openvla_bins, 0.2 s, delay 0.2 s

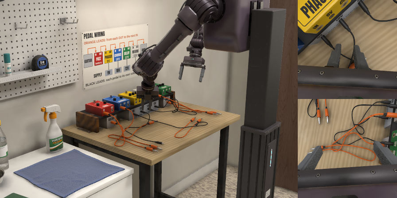R 229 -113 2349, -22 96 -15, -89 -13 44, 110. L -14 45 2209, -7 82 57, 100 2 9, 26. Base. Camera 741, 1 -96 -28

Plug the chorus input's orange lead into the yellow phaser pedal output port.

128 128 128 128 128 128 254 132 133 111 130 191 150 60 128 128 128
